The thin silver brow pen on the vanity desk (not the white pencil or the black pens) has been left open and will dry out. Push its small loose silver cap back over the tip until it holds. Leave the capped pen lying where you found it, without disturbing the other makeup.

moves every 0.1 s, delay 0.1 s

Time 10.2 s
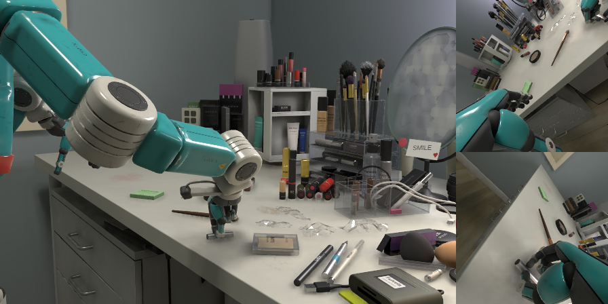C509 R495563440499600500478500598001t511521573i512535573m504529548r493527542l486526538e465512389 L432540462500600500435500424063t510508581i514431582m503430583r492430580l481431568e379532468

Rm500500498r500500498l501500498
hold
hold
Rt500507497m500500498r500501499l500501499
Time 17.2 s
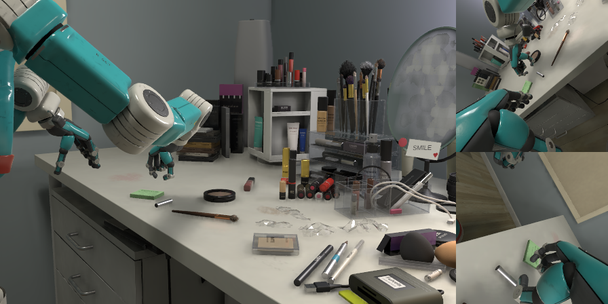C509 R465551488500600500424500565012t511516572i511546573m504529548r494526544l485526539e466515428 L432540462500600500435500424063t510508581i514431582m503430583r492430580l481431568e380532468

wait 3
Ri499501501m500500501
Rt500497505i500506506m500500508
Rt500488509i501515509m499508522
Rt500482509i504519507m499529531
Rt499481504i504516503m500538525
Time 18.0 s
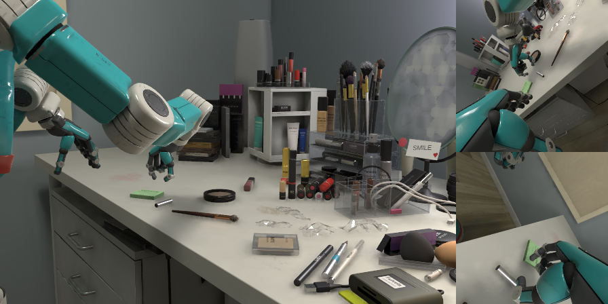C509 R466551488500600500424500565019t511512577i511553580m504529558r494526544l485526539e466515428 L432540462500600500435500424063t510508581i514431582m503430583r492430580l481431568e380532468

Rm501530511
Rt499494499i502503500m501517502
Ri501501500
Rm500504500
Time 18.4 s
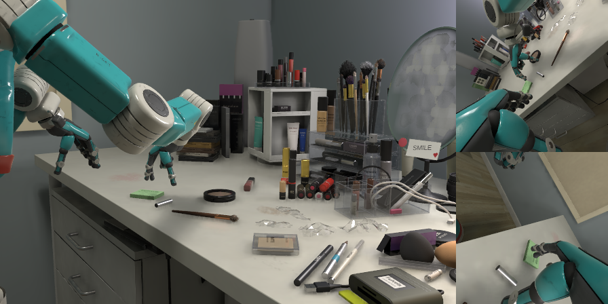C509 R466551488500600500424500565063t510493582i515569582m504566583r494526544l485526539e466515428 L432540462500600500435500424063t510508581i514431582m503430583r492430580l481431568e380532468

Lm500501500
Li499500500m500510500r500505501l500501501
Lt500500499i497500499m500531490r500525498l501513504
Lt500501498i497500498m501536477r501541480l504534499
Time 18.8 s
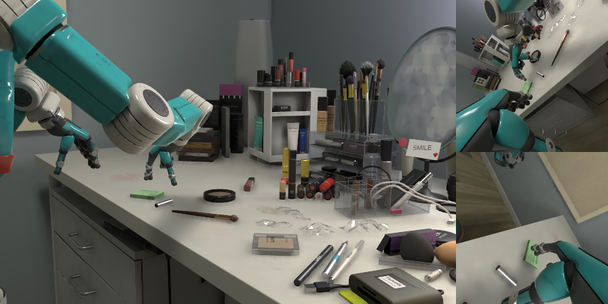C509 R466551488500600500424500565063t510493581i516570582m504570583r494526544l485526539e466515428 L432540462500600500435500424063t510508581i513431582m503437583r492433581l481432568e380532468

Li497500498m502527469r502535467l505541481
Lt500501499m501512476r501518470l503527469
Lr501504484l501510475
Lm500501496
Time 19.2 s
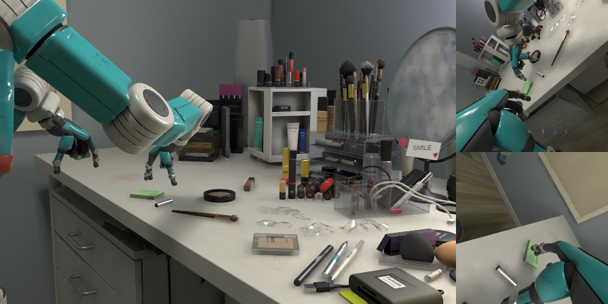C509 R466551488500600500424500565063t510493581i516570582m504570583r494526544l485526539e466515428 L432540462500600500435500424047t510508580i510431580m504471551r493474549l486475547e380532468

Lr500500496l501500497
R500499498500504500500t500514501i500488501m500488500 L499499500500502500500t500494497i500508495l500499498
R504498494500511500500 L500500501500506500500t500488492i500511492l500499498
R508497491500517499500t500512500i500489500m500489500 L501500502500508499500i500510493
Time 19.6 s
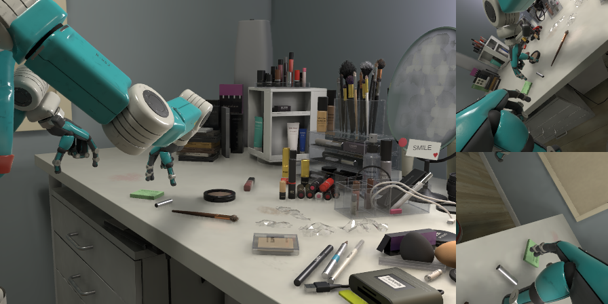C509 R466551487499600500427500569053t510500583i516562584m504564583r494526544l485526539e466515428 L432540462500600500434500425041t510505579i510437578m504471549r493474544l486474540e379532468

R509497489500518499500t500508499i500491499m500488499 L502500503500509499500t499490495i500509497
R510497488500518500500t500512500i500490500m500488500 L502500504500510500500t500488498i501511499
R511497487500519500500t500512500i500488500m500488500 L503500505500510500500t501488500i501510500
R512497487500519500500t500504500i500499500m500499500 L504501505500509500500i500505500
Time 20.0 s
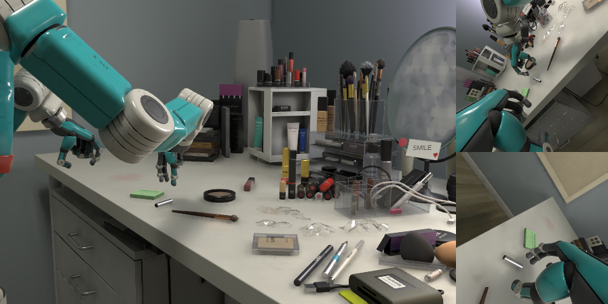C509 R471550483500600500448500585026t510513582i516550583m504549583r494526544l485526539e467516420 L434540464500600500424500435019t510490572i510450573m504471549r493474544l486474539e378531471

R513497486500518500500t501509498i500495499m500496499r500500499l501500499 L504501506500509500500t500501500i500502499
R513496485500518500500t500501499m500498499r500501500l501500500 L504501507500509500500t500494497i502511495m500500498r500500499l500500499
R514496484500518500500t500506499i499494499m500494499r500500499l500500499 L505501507500509500500t500499499i500501500m500499500r500499500l501500500
R515496484500519499500t500504499i499496499m500496499r500500498l500500499 L506501507500510500500t501492498i501507498m500500499r500500499l500500499
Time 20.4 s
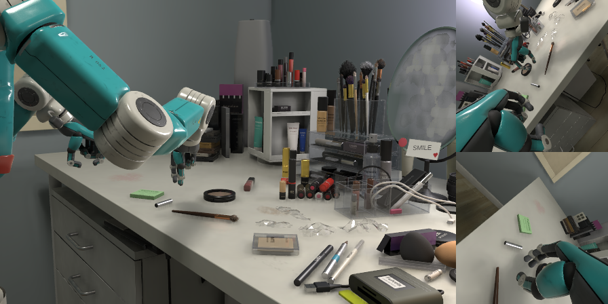C509 R477549477499600500473500596014t510520581i516544582m504545582r494527543l486526539e467517411 L436541466500600500416500446009t511484571i512458570m504471548r493474543l486474539e378530475

R516496483500519499500t500499500i500501500m501500500r500500501l500500501 L506502508500510500500t500501501i499495502m500500501r500500501l500500501
R516496482500518500500t500504499i500498500m500498500r499500500l500501500 L506502509500509500500
R516497482500518500500t500499501i501501501m500500501r500500501l500500501 L507501509500509499500
R517497482500518500500t500504499i500498500m500497499r500500499l500500499 L508502508500509499500
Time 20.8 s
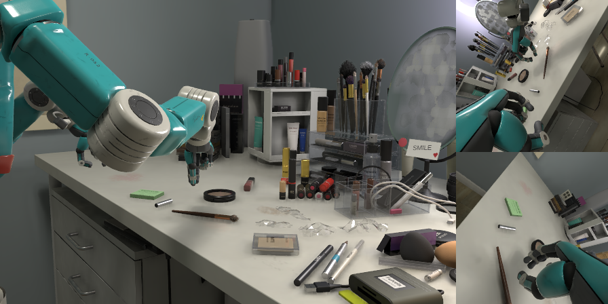C509 R484547469500600500499500600008t510523581i515542582m504542582r493527543l486526539e467516403 L439542470500600500409499458010t511483572i511455572m504471549r493474544l486474540e378529479

R517497481500518500500t500496501i500501500m500501500r500500501l500500501 L508502508500509500500r500500499
R518497480500519500500 L508502509500509500500
R518498480500519499500m500502501 L509502509500509500500
R518498480499518500500 L509503508500510500500
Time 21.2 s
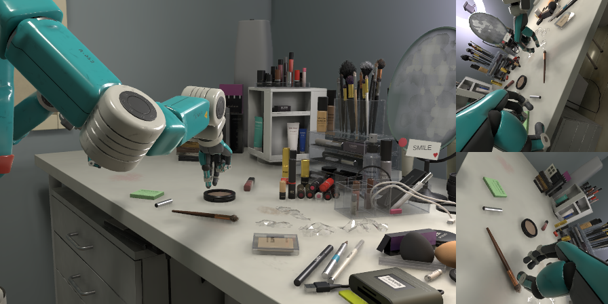C509 R492546462499600500527500596011t510521582i515542582m504542582r493526544l486526539e467514397 L443543474500600500404500471011t511484572i511454572m504471549r493474543l486474540e378527483

R519498480499518500500 L509503508500510500500
R519499480500518500500 L510503509500509499500
R519500480500519499500 L510503508500509499500
R518500479500519499500 L510503507500509500500
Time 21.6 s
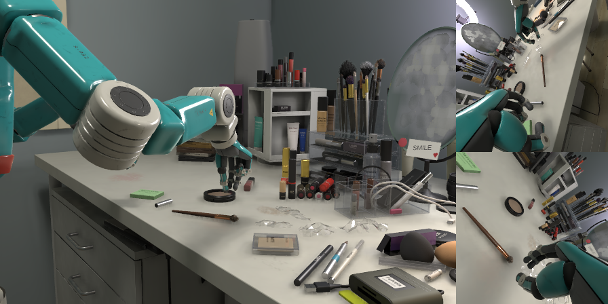C509 R501546453499600500551500586013t510520582i515542582m504543583r493527544l486526540e466513392 L448544477500600500401500484011t511484572i511454572m504471549r493474543l486474540e380525487

R518500479500518500500 L510503507500509500500
R518500480500518500500 L511503507500509500500
R519501480500518500500 L511503507500510500500
R518501480500518500500 L510503506500510500500
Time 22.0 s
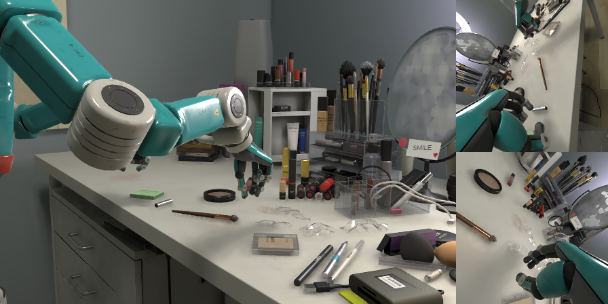C509 R509547445499600500572500569013t510520582i515542582m504543583r493527544l486526540e465512389 L453546480500600500400500498011t511484572i511454572m504471549r493474543l486474540e383523489

R517501481499518500500 L509503506500509499500
R517502481499519499500 L510504505500509499500
R517502481500519499500 L510503505500509500500
R517502482500518500500 L509503505500509500500
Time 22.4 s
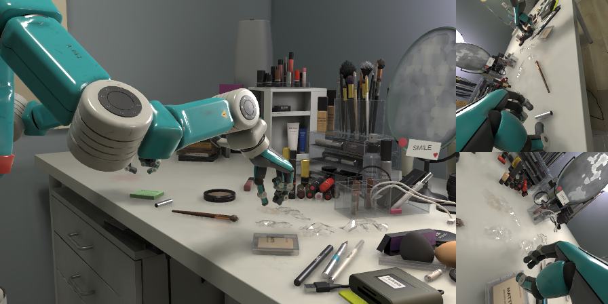C509 R518548437500600500588501547013t510520582i515542582m504543583r493527544l486526540e465513389 L458548483500600500401500512011t511484572i511454572m504471549r493474543l486474540e387520491

R516502483500518500500 L508503505500509500500
R515503483500518500500 L508503504500510500500
R515503483500519499500 L508503504500510500500
R514503484500519499500 L508502504500509499500
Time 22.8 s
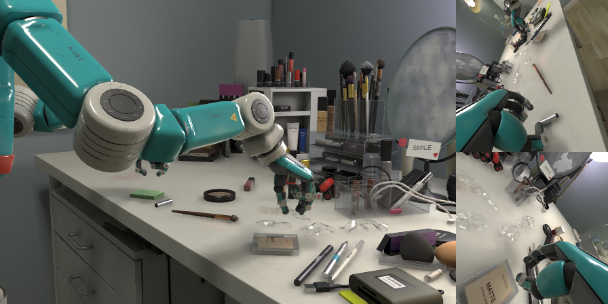C509 R525549429499600500598501522013t510520582i515542582m504543583r493527544l486526540e465513391 L462549485499600500403500526011t511484572i511454572m504471549r493474543l486474540e392518492

R513502485500518500500 L507502504500509499500
R512502485499518500500 L505502503500509500500
R512502486499518500500 L505501503500509500500
R511501487500518500500 L504501502500509500500
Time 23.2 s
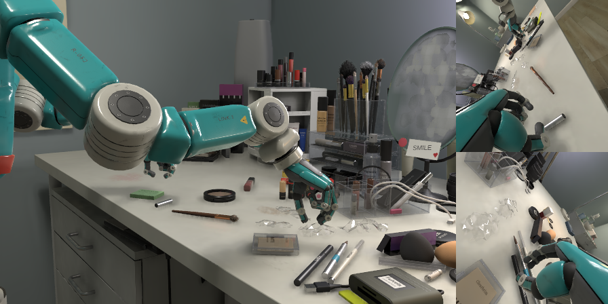C509 R531551423499600500600501495013t510520582i515542582m504543583r493527544l486526540e467514395 L465550487500600500408500538011t511484572i511454572m504471549r493474543l486474540e396515492

R510501488500518499500 L503501502500509500500
R509501489500519499500 L502501502500509500500
R508501490500519500500 L502500501500510499500
R505500493500514500500 L501500500500508499500
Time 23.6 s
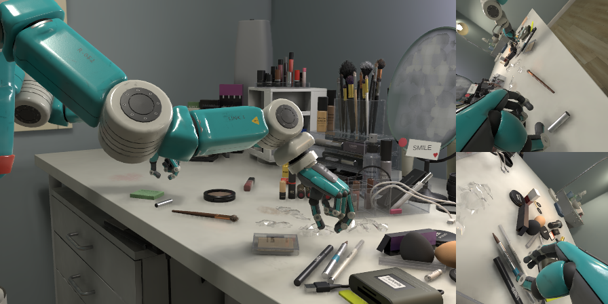C509 R537552418500600500595500468013t510520582i515542582m504543583r493527544l486526540e469513400 L467551488500600500414500550011t511484572i511454572m504471549r493474543l486474540e400512492

R501499497500507500500 L499499500
hold
hold
hold
hold
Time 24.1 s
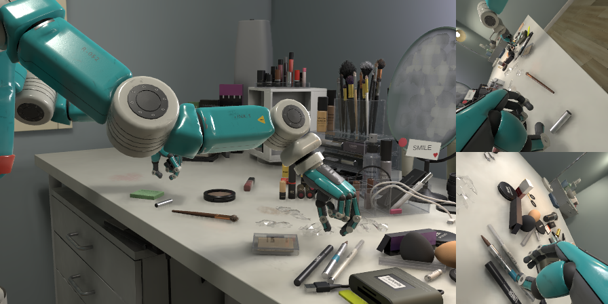C509 R538552417499600500591501459013t510520582i515542582m504543583r493527544l486526540e471512404 L468551488500600500416500555011t511484572i511454572m504471549r493474543l486474540e402511491

hold
L497498499
L496498499
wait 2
L498499499
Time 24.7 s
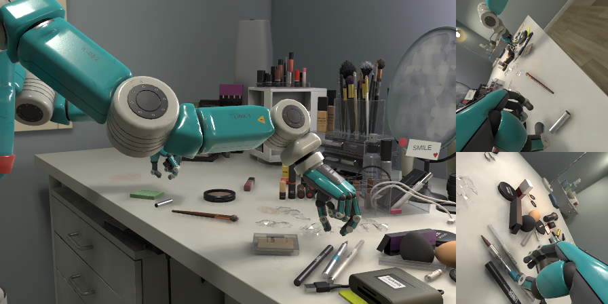C509 R538552417499600500591501459013t510520582i515542582m504543583r493527544l486526540e471512404 L467551488500600500416500555011t511484572i511454572m504471549r493474543l486474540e401511492

hold
R497499500 L498500499
R498505501 L497508501500501500500
R499512502500500499500 L497516502501502500500
R499515502 L497519501501502500500
R498514502 L498517500500502500500
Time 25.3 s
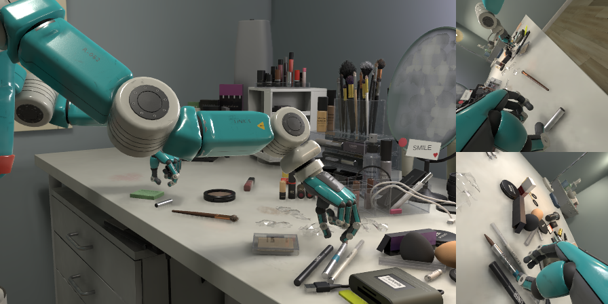C509 R538556418500600500591500459013t510520582i515542582m504543583r493527544l486526540e471512405 L467556488500600500417500556011t511484572i511454572m504471549r493474543l486474540e402512491

R498510501 L498513500
R498507500 L498509499500500500500e508495497
R497504500 L497507499e506494498
R497503500 L497505500e506495498
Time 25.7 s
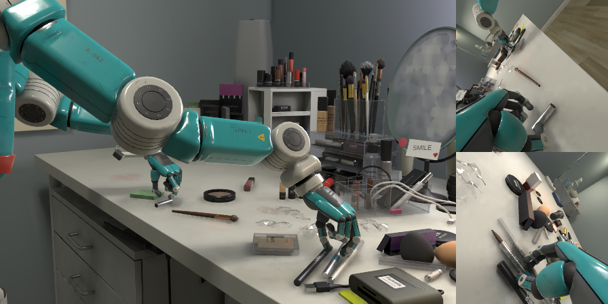C509 R539560418500600500591500459013t510520582i515542582m504543583r493527544l486526540e472512408 L467562488500600500418500557011t511484572i511454572m504471549r493474543l486474540e404511488

R497503499 L498504499e506497497
R498502499 L498503499e506497497
R498500500
R497499500
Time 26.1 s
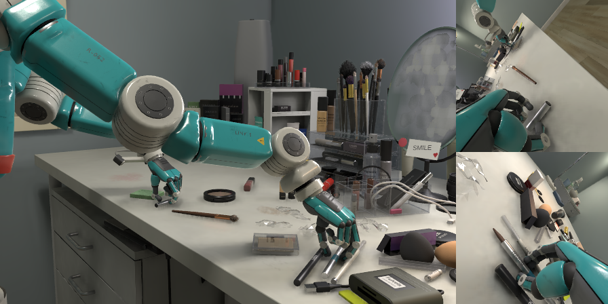C509 R539562418500600500591500459012t510520582i515542582m504542582r493527544l486526540e472511410 L467564488500600500418500557011t511484572i511454572m504471549r493474543l486474540e406510488

L497499499
hold
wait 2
R497500499
hold
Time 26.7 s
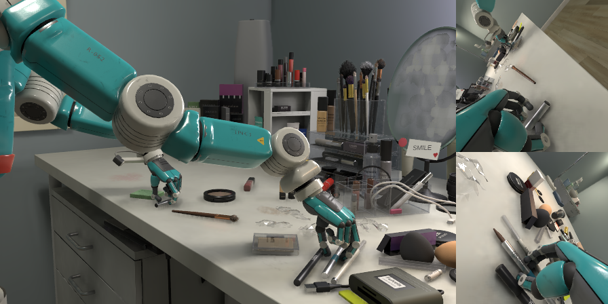C509 R539562418500600500591500459012t510520582i515542582m504542582r493527544l486526540e472511410 L467564488500600500418500557011t511484572i511454572m504471549r493474543l486474540e406510488

Rm500500501
hold
hold
R497500500500500500500t500504500i500497500m500495500 L498499499t501495500i501504500
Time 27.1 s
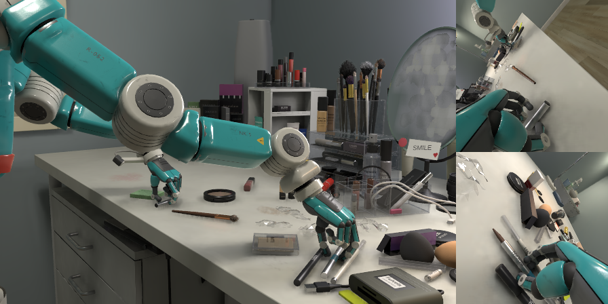C509 R539562418500600500591500459012t510520582i515542582m504541583r493527544l486526540e472511410 L467564488500600500418500557011t511484572i511454572m504471549r493474543l486474540e406510488

hold
Rt500504500i500497500m500495500 L498499499i500504500
Rt500499500i500496500m500501500 Li500504500
Rm500501500 L498499500t500499500i500504500
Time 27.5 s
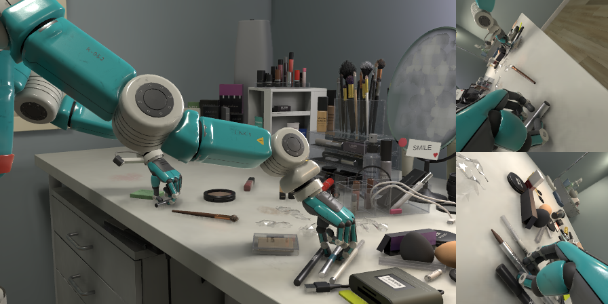C509 R538562418500600500591500459007t510521582i515539582m504537583r493527544l486526540e472511410 L467564488500600500418500557005t511479572i512458573m504471549r493474543l486474540e406510487

Ri500496501 Lt500501500i501504500
Rt500502500i500499500m500499500 Lt500504500i501504500
Rt500508498i500499499m500496499r500500499l501500499 Li501504500
Rt501511497i500499498m500496498r500500498l501500498 Li500504500
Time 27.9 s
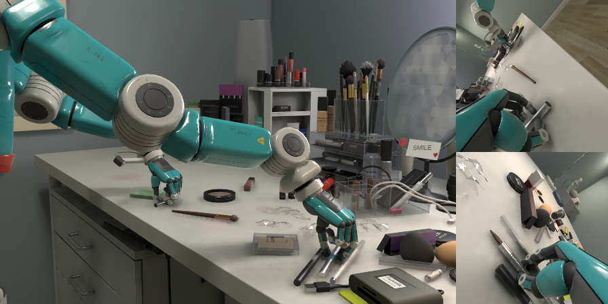C509 R539562418500600500591500459007t510520582i515537583m504538583r493527544l486526540e472511410 L467564488500600500418500557004t511481572i512463573m504471549r493474543l486474540e407510487

Ri499497498m499496498 Lt500499500
Ri499496499r500500498l500500498 Lt500493499i500502499l500500499
Rt501508498r500500498 Lt501491498i501504497m500500498r500500498l500500498
Rl500500498
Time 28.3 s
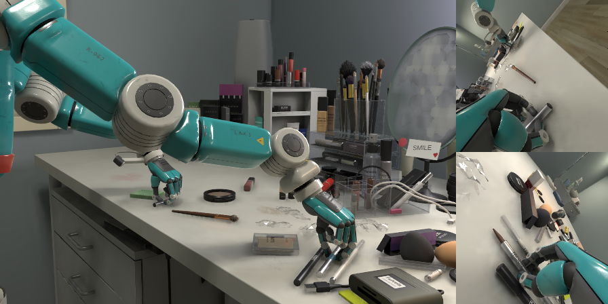C509 R538562418500600500591500459005t510522582i515537583m504537582r493526541l486526537e472511410 L467564489500600500418500557002t511480572i512465573m504471549r493474543l486474539e407510487

Lt501495498i501505497m500500498r500500498l501500498
Rr500500498 Lt500495498m500500498r500500498
Lm500500498l501500498
hold
Lm500500498r500499499
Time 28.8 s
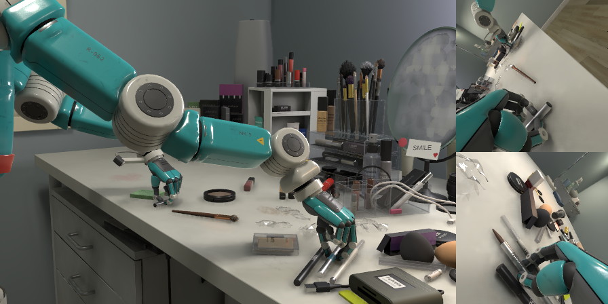C509 R538562418500600500591500459005t510522582i515537583m503537582r493526539l486526536e472511410 L467564489500600500418500557001t512479572i513464573m504471545r494474540l486474536e407510487

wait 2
R497497499 L497496499
R497493499 L497493499
R498489499 L497489499e497496509
R497487500501500499500 L497487499499499500500e497495510
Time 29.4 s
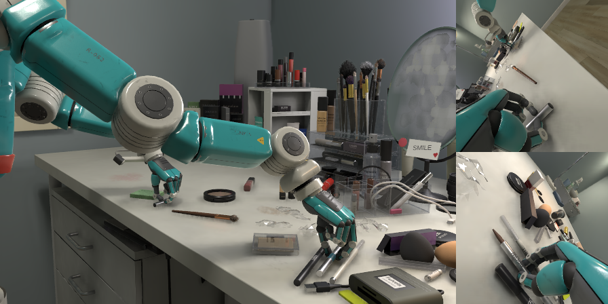C509 R538561418500600500591500459005t510522582i515537583m503537582r493526539l486526535e472512409 L467563488500600500418500557001t511479572i513465573m504471544r494473539l486474536e406510488

R492486504506498499500 L497488500494496499500
R487484508511496499500 L497489500488492498500
R484482510514495499500 L497488501485490498500
R482482511514495499500 L497487501485490498500
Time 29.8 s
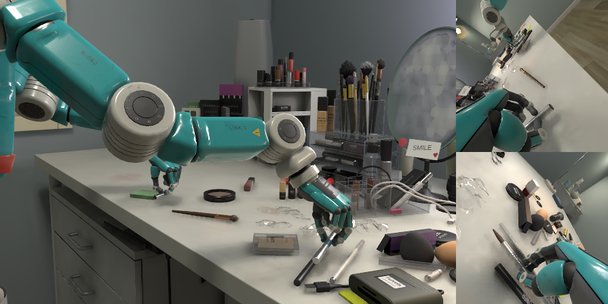C509 R536556420501600508592502462005t510522582i515537583m503537582r493526539l486526535e469514403 L467559489501600492415505552001t511479572i513465573m504471544r494473539l486474536e403510492

R480482513514495498500 L497487501485490498500
R479483515515495498500 L497487500484490498500
R477484516515495499500t500508497i499495498m501497499r500501500l500501499 L497486500484490498500
R474487517515495499500 L498485501485490498500
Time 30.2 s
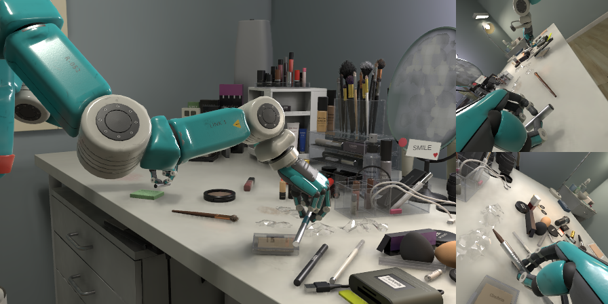C509 R529549426501596529595508470005t510522582i515537583m503537582r493526539l486526535e463518395 L467554489507595470408518536001t511479572i513465573m504471544r494473539l486474536e400511494

R471491519514495499500 L497485502485490498500
R470493520514495499500 L497484501485490498500
R470495521515495499500 L496484502485489498500
R469496521515496499500 L496484502485490498500
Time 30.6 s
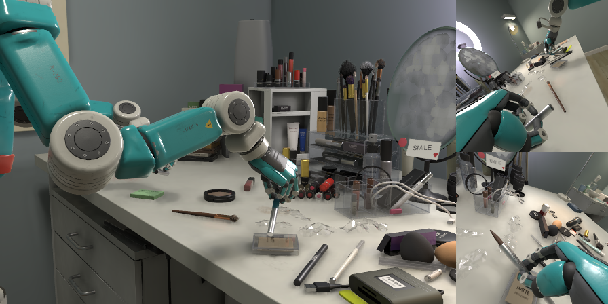C509 R517544434500588548597512479005t509522582i515537583m505537583r493527539l486527535e455522392 L467547489515586451405527517001t511479572i513465573m504471544r494473539l486474536e395513495

R468496521514496499500 L495484503485490498500
R468496522514495498500 L495484504485490498500
R467496522515495498500 L495484504485490498500t502495498r500499499l500499499
R467496522515495499500 L495484505484490498500
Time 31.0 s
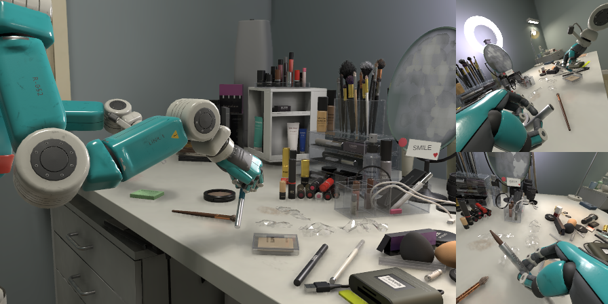C509 R504543444498576565598514488005t509522582i515537583m505537583r493527539l486527535e444527392 L466540490526573437405531496001t511479572i513465573m504471544r494473539l486474536e390515496

R468496522514495499500 L494485506484490498500
R468496522514495499500 L493486506485490499500
R468497522515495498500e480502500 L493486506485489499500
R469497522515495498500e486499494 L493486506485489498500
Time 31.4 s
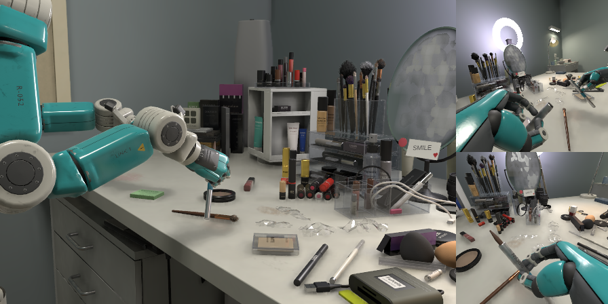C509 R491541454493560580599514498005t509522582i515537583m505537583r493527539l486527535e433530394 L464534492538557427408530475001t512479572i513465573m504471544r494472539l486473535e385517496

R469497521514495499500t502508498m499496498r500501499e491497492 L494486505485490498500
R470497521514495499500e491498495 L495486505485490498500
R471497520515495499500e493499497 L495487505485490498500
R473498520515495499500e495500500 L496488504485490498500
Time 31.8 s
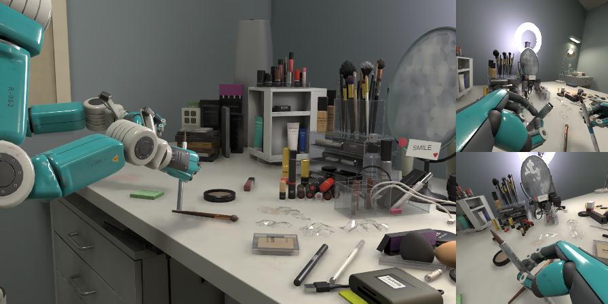C509 R478539463488542590599511508005t510522582i515537583m504537583r493528538l486527535e428529391 L462528495551539423414524455001t512479572i513465573m504471544r494472539l486473535e380519495

R475501520514495499500 L498488501485490498500
R478503521514495498500 L501489499485490498500
R483506522515495498500 L504494495484490498500
R488510522515495499500 L506498492484490498500
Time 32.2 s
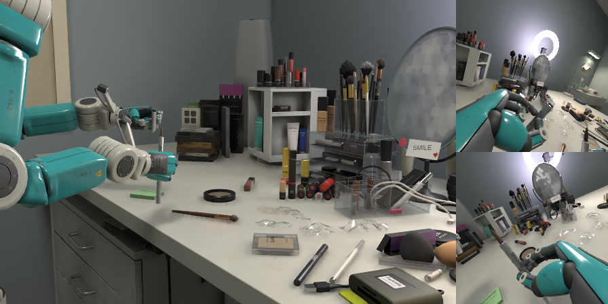C509 R467539472482523596598507517005t510522582i515537583m504537583r494528538l486527534e425529392 L462523496563520425422515439001t512479572i513465573m504471544r494472539l486473535e376521494

R492512520514495499500 L506501491485490498500
R495512516513495499500 L505502492486490498500
R497510509509497499500 L503501495491494499500
R499508502
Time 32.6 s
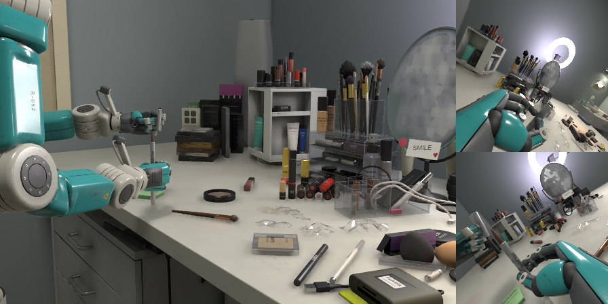C509 R463543481475503597597501525005t510522582i515537583m504537583r494528538l486527534e434530396 L465522494574502433433502426001t512479572i513465573m504471544r494472539l486473535e376524490

R499506500
R499505499
hold
Rt497508498
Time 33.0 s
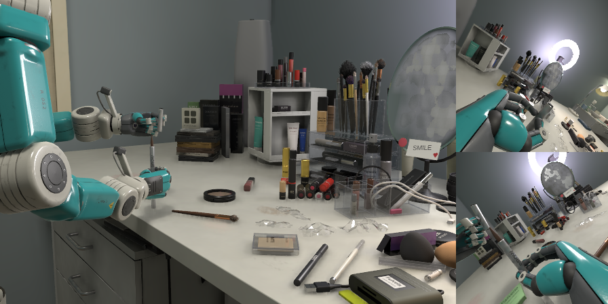C509 R463546482475500597597500525005t512522582i515537583m504537583r494528538l486527534e437530397 L466522493575500434434500425001t512479572i513465573m504471544r494472539l486473535e376524490

hold
hold
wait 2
L500500499
Rt496508497i500496498m500497499
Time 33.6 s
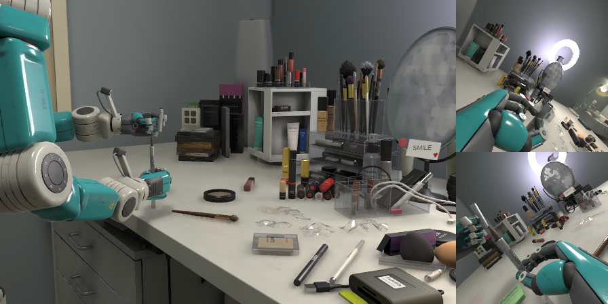C509 R463547482475500597597500525005t512522582i515537583m504537583r494528538l486527534e437530397 L466522493575500434434500425001t512479572i513465573m504471544r494472539l486473535e376524490

L500499499
hold
hold
L498498496501500499500
L497498492501499497500
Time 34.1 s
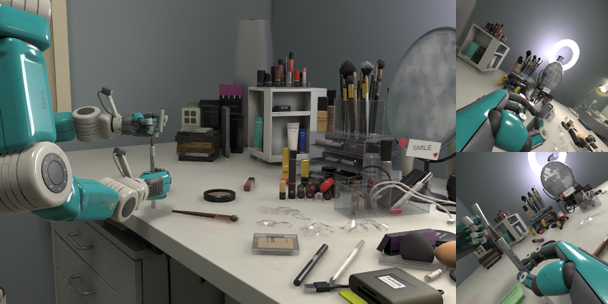C509 R463547482475500597597500525005t510522582i516537582m505537583r494528538l486527534e437530397 L466523493575500434434500425001t512479572i513465573m504471544r494472539l486473535e376524490

L495497488501499496500
L494497485501500496500
L494499484501500496500
Rt499508498 L494501484501500496500
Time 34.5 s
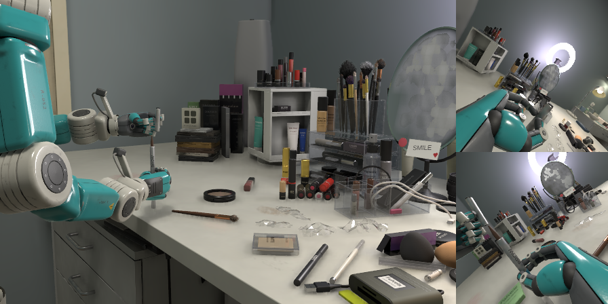C509 R463547482475500597597500525005t510522582i516537582m505537583r494528538l486527534e437530397 L464522489575497434434504425001t512479572i513465573m504471544r494472539l486473535e375526487

L495502487501500496500
L496502490501501496500
L498501495
L499500498500500499500
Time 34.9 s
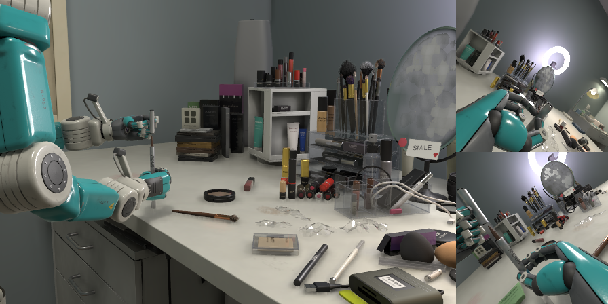C509 R463547481475500597597500525005t510522582i516537582m505537583r494528538l486527534e437530397 L463523483575494434435509425001t512479572i513465573m504471544r494472539l486473535e374529479

hold
hold
L499500499
L499500498
Rt500508497m499496498 L499501498
